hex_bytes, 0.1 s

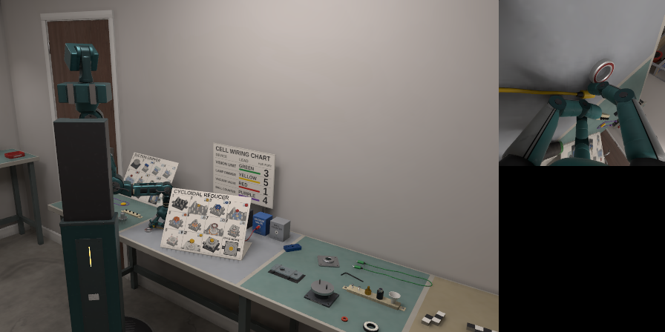R -492 935 2004, -57 81 15, -78 -59 20, 24, tips 0 22 125, 17 10 153, -17 10 153. Base. Camera 1805, 1 28 96, 100 -3 0

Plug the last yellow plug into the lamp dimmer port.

800800800800800800EC08008008007B07D57FC800800800800800800
